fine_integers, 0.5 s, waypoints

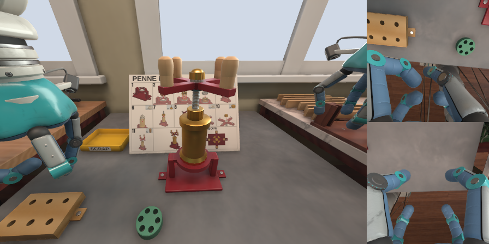R 377 -316 211, -1 -1 -100, -70 -72 1, 67, tips 0 -40 123, 40 0 123, 0 40 123, -41 0 123. L 294 178 163, -1 1 -100, 80 -60 -1, 6, tips 0 0 123, 20 0 91, 0 -19 91, -19 0 91. Base. Head 0 28. Camera 168 0 308, 88 0 -47, 0 -100 0
37674,-31583,21127,28996,-11801,-39,6684,0,-4021,12292,4025,0,12319,0,4003,12331,-4067,0,12280,29443,17845,16256,-27951,-13996,20,591,0,-13,12321,1964,0,9088,0,-1944,9123,-1946,0,9065,0,0,0,-10,4890

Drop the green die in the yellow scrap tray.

37700,-31596,21104,28996,-11801,-48,6747,0,-4044,12295,4051,0,12319,0,4031,12332,-4069,0,12302,28445,9607,7518,-22345,-21902,39,625,0,57,12328,1886,0,9139,0,-1967,9148,-1957,0,9057,-4,0,0,-13,4889
